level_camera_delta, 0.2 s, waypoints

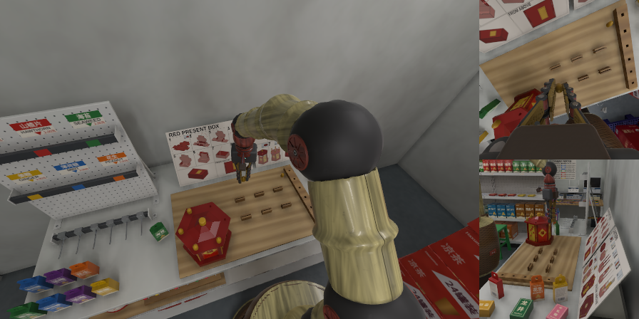R 18 701 523, 1 100 1, 100 0 -4, 16. Camera 945, 0 75 66, 100 0 0

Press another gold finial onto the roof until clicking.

R452500465499498501493
